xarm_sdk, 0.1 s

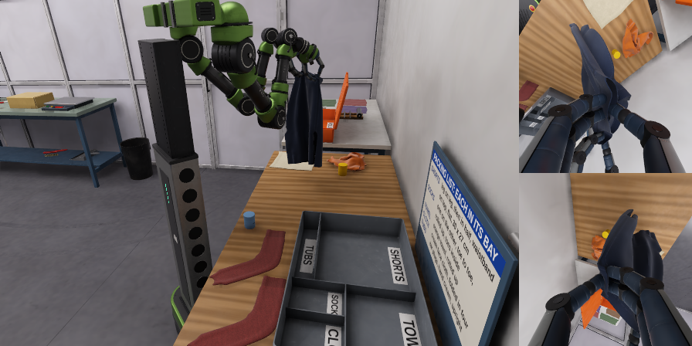R 590 -62 578, 43 7 -90, -79 50 -34, 0, tips 0 -9 146, 12 10 147, -12 7 147. L 590 53 578, 24 -37 -90, 97 1 26, 0, tips 0 11 144, 12 -7 145, -12 -4 146. Base. Camera -476 -1319 849, 46 78 -42, 85 -52 -5
right.set_servo_cartesian([589.7, -62.4, 577.9, -159.4, 15.9, -116.5])
right.set_gripper_position(0)
right.move_thumb(0.0, -8.8, 145.6)
right.move_index(11.5, 9.7, 146.7)
right.move_middle(-11.5, 6.7, 146.7)
left.set_servo_cartesian([589.8, 53.3, 578.0, 163.9, 21.2, 84.8])
left.set_gripper_position(0)
left.move_thumb(0.0, 11.3, 144.1)
left.move_index(11.5, -6.6, 144.9)
left.move_middle(-11.5, -4.0, 145.9)
base.move(0.0, 0.0, 0.0)

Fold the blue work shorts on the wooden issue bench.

right.set_servo_cartesian([589.6, -62.7, 577.9, -159.4, 15.8, -116.4])
right.move_thumb(0.0, 17.8, 130.4)
right.move_index(11.5, -10.6, 137.2)
right.move_middle(-11.5, -14.1, 135.6)
left.set_servo_cartesian([589.6, 53.6, 578.5, 163.8, 21.3, 84.8])
left.move_thumb(0.0, -10.4, 132.4)
left.move_index(11.5, 8.8, 137.7)
left.move_middle(-11.5, 14.1, 136.1)
base.move(0.0, 0.2, 0.0)
